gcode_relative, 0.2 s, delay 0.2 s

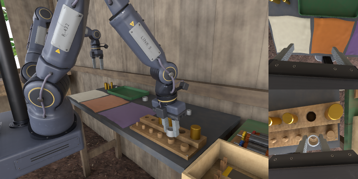R 389 -422 60, 17 0 -99, 0 -100 0, 33. L 478 321 233, 0 0 -100, 0 -100 0, 110. Base. Camera -17 -752 359, 58 77 -26, 79 -62 -6

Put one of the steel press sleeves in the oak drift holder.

T1 G91 G1 X0.4 Y0.3 Z-1.0 A0.0 B0.0 C0.0 S28.0
